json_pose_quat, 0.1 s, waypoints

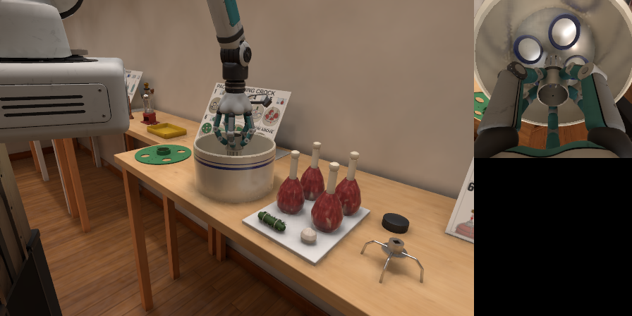R 459 317 1009, 0 1 -100, -92 -39 -1, 41, tips 0 -29 146, 28 -9 145, 17 23 145, -17 23 145, -27 -9 146. Base. Camera 170 -446 1269, 34 87 -36, 93 -36 2
{"arm": {"position": [0.459, 0.317, 1.009], "rotation": [0.004, -0.834, 0.552, 0.001], "gripper": 0.041, "thumb": [0.000, -0.029, 0.146], "index": [0.028, -0.009, 0.145], "middle": [0.017, 0.023, 0.145], "ring": [-0.017, 0.023, 0.145], "little": [-0.027, -0.009, 0.146]}, "base": [0.000, 0.000, 0.000]}

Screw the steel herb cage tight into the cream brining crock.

{"arm": {"position": [0.459, 0.317, 0.998], "rotation": [0.000, -0.832, 0.554, -0.001], "gripper": 0.026, "thumb": [0.000, -0.018, 0.141], "index": [0.013, -0.005, 0.138], "middle": [0.009, 0.010, 0.139], "ring": [-0.009, 0.012, 0.140], "little": [-0.012, -0.007, 0.139]}}
